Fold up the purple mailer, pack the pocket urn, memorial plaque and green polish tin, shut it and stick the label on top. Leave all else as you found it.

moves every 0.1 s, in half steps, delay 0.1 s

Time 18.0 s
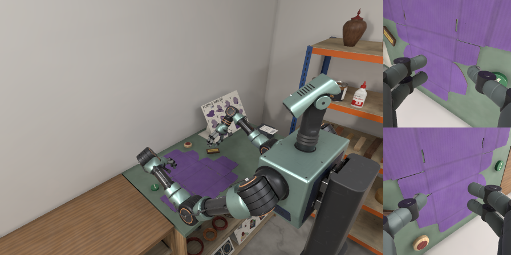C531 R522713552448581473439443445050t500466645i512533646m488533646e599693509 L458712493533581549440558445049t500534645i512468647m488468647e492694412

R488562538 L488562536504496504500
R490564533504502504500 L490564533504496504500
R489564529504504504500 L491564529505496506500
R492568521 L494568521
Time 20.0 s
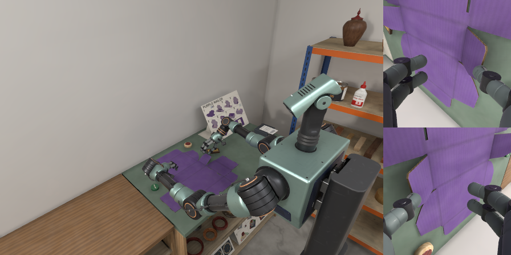C531 R511728559436571471447432450056t500460646i512533646m488533646e596687512 L459728510534571561446568451056t500540646i512468647m488468647e495693419

R457512454478500518500 L547510539518500476500t500496500
R461520460483500514500t500496502 L542518536514500482500t500504502
R466526461489500509500t500491503 L540526532509500489500t500509503
R470534465t500487503 L537536528t500513504
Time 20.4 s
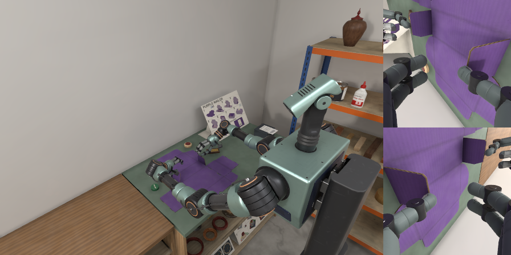C531 R502727550427557462457419460037t500479643i512533646m488533646e593688510 L468727519544557569457581461037t500521643i512468647m488468647e498693421

R472542469t500488502 L533544525t500515503
R482542480t500491501 L522542516t500510501
R493540487502500500500t500493501 L513542507498500502500
R499524492504500498500 L506526499t500505500
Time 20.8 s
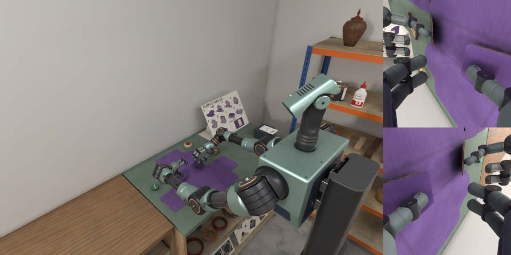C531 R496737544427555460459417462050t500466646i512533646m488533646e589686508 L475736525545555570459583462050t500535646i512468647m488468647e501693424

R504504496 L502504496t500504500
R510476501 L495476490498500500500
R521450512502500496500 L484448482496500504500
R539438530511500489500t500497500 L466436463489500513500
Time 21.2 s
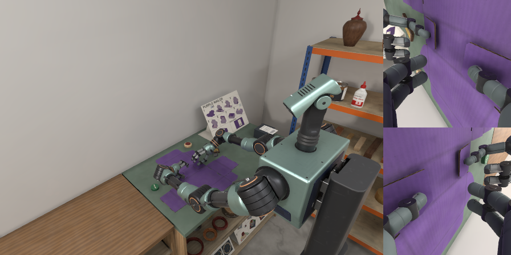C531 R496737544427556461458418461052t500464646i512533646m488533646e589686508 L474738524545557569458582461052t500536646i512468647m488468647e501693425

R561440542518500480500t500500499 L454442443482502518500t500500501
R584458533514494476500t500503499 L459458422479506514500t500497500
R600476517506488477500t500504499 L476476404479512506500t500496500
R603492489500488480500 L505492395480512502500
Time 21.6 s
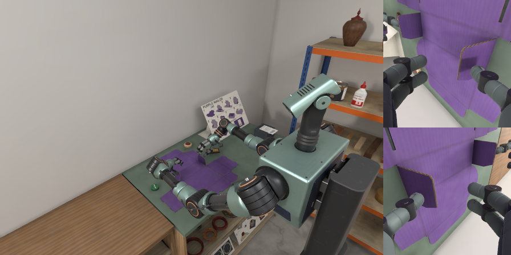C531 R508727552436569466448428453053t500463646i512533646m488533646e595690509 L466726513539568562449572453053t500537646i512468647m488468647e498694420

R596500461500490484500t500502500 L531500398484510502500
R592508440501492488500 L552508402486508502500
R589512428501494490500 L564512407488506501500
R586516422501494490500 L571516410488506501500
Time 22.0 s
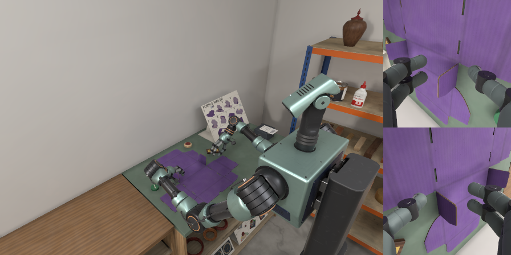C531 R529727546447577463443436448050t500466645i512533646m488533646e607700505 L470727491541576550444564448050t500535646i512468647m488468647e499703407

R581514427501494490500 L569516414490506501500
R579514429499494490500 L565516414490506501500
R575514433499494490500 L560514419490506501500
R548508457499496494500 L539508450
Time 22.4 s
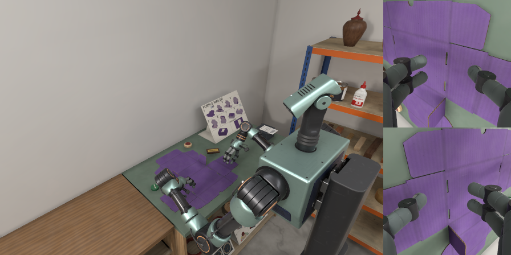C531 R548730530455581462440441445050t500466645i512533646m488533646e623711495 L485730472541581542441559445050t500535646i512468647m488468647e508712390

R516502484 L516502482
hold
L498500502
hold
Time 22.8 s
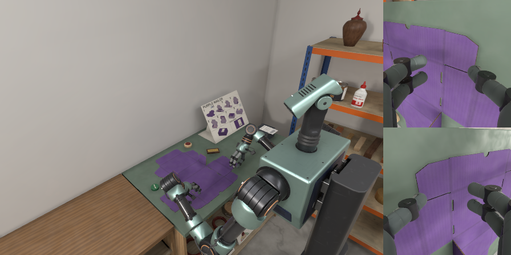C531 R554732524458582462440443444050t500466645i512533646m488533646e629713492 L490731465542582539440557444050t500535646i512468647m488468647e510714384

hold
R504496496
R502496496
L502498498
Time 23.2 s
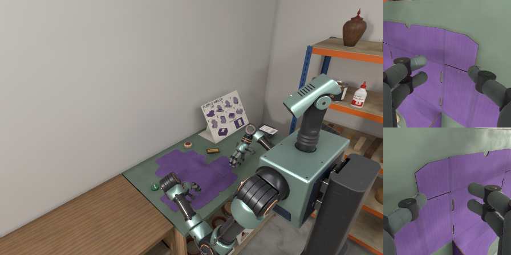C531 R554731524458582461440443444050t500466645i512533646m488533646e629713492 L489731465542582539440557444050t500535646i512468647m488468647e510714384

hold
hold
hold
R504532498 L504532498
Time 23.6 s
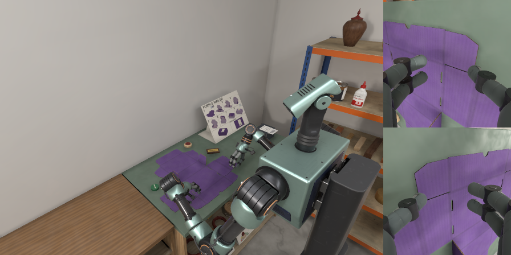C531 R554731524458582461440443445050t500466645i512533646m488533646e628713492 L490731465542582539440557444050t500535646i512468647m488468647e510714384

R504562500 L504562500
R502560498 L506560501
R497536494 L506536503
R493516491 L509516507
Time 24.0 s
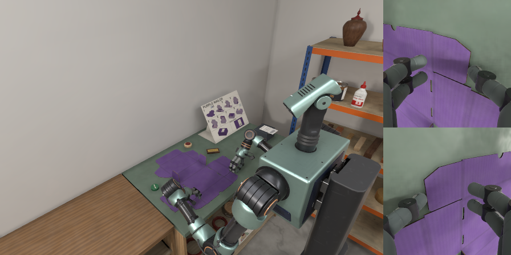C531 R554742524458582461440442445050t500466645i512533646m488533646e629714489 L490742465542582539440557444050t500535646i512468647m488468647e514716383

R489504489 L513504509
R489500487 L515500510
R489498487 L513498511t500502500
R493490491 L509490509
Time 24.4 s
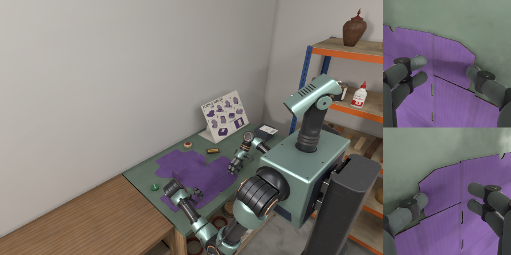C531 R552743522458582462440443444050t500466645i512533646m488533646e627715487 L492743467542582539439557444049t500534645i512468647m488468647e517717385

R495480492 L507480505
R493466493496500504500t500501500 L507466505504500496500
R493456491493500507500 L511456507507500493500t500497500
R488450485487500513500t500505500 L515450510513500487500t500495500
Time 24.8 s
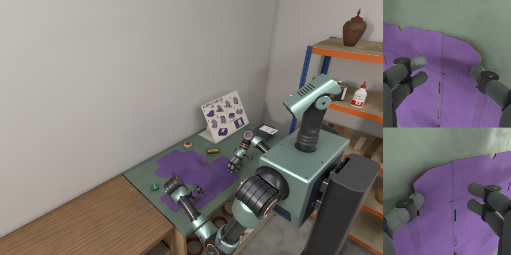C531 R551738521457581461440442445055t500461646i512533646m488533646e626715487 L493738468543581539440558445054t500539646i512468647m488468647e516716387

R482448480482500520500 L522448516518500480500t500493499
R473458473478500522500t500510499 L531456525522500478500t500490499
R464472464478500522500t500512499 L538470532521500476500t500488499
R457490458478500522500t500511499 L545490539521500476500t500489500
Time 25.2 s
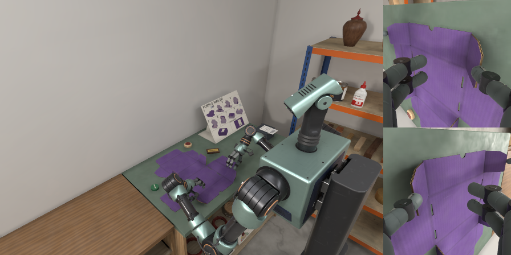C531 R547727518448571453448430452052t500464645i512533646m488533646e627714490 L497727472551571548447570452050t500535644i512468647m488468647e513715386

R457506458478500520500t500503501 L545506539520500478500
R462514462484500516500t500495502 L542514536514500482500t500505502
R464522464489500511500t500491503 L540522534509500489500t500510503
R468534467t500488503 L535532530t500513503
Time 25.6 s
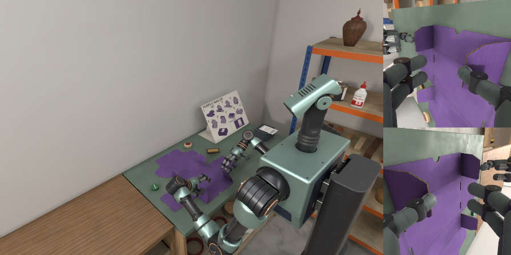C531 R538728509440558445458418461038t500478643i512533646m488533646e624716485 L506728480560557556458582461037t500522643i512468647m488468647e519717389

R473542471t500486503 L529540525t500514503
R482544480502500500500t500491501 L522544516500500500500t500509501
R491544487t500493501 L513544507498500502500t500506501
R497528494502500498500 L506528501t500504500
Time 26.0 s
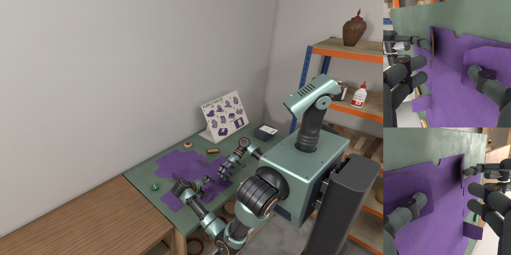C531 R533737504439557444458418461051t500465646i512533646m488533646e620717478 L512737485561557556459582461051t500536646i512468647m488468647e527718393

R502504500 L502504500
R509474507502500498500 L493476493498500502500
R520446516504500496500 L482448482496500504500
R538436534511500489500t500498500 L464436466489500511500t500502500
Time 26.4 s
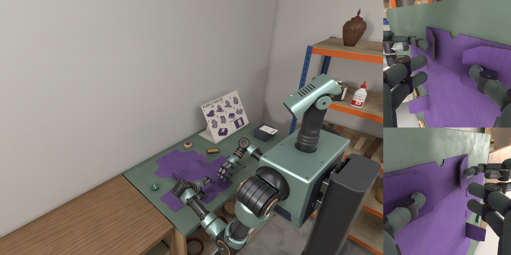C531 R533735505440558445457419460053t500463646i512533646m488533646e619717477 L510736484559558555457581460053t500537646i512468647m488468647e527718393

R549442545514502482500t500501499 L451440453482498516500t500499500
R534438551502510480500t500503499 L446436470480490504500t500497500
R507438544488516483500t500504499 L457438497483482488500t500496499
R497458526489512491500 L474458505491486487500
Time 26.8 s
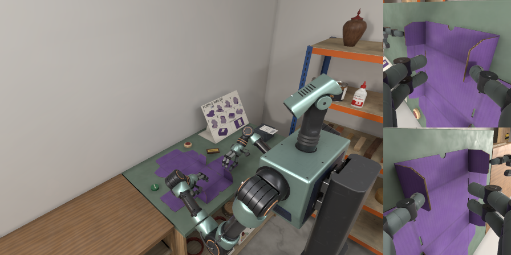C531 R541723515446568450445426460052t500464646i512533646m488533646e622714488 L500723477554568550456573449052t500536646i512468647m488468647e516716391

R499486508494506497500 L492486503
L502498498
hold
hold
